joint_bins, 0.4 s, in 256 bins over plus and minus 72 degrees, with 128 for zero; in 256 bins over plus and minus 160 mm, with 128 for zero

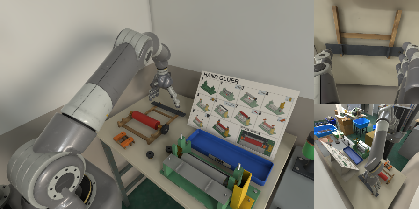R joints -3 62 25 59 -45 75 -79, 751 192 937, 0 0 -100, 9 100 0, 152, tips 0 -93 176, 30 90 178, 0 91 178, -30 90 178. Torso joints 817. Base. Camera 16 -368 1518, 64 54 -55, 59 -80 -10

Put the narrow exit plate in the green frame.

128 129 128 128 128 127 128 255 128 128 128 128 128 128 128 128 128 128 128 128 128 128 128 128
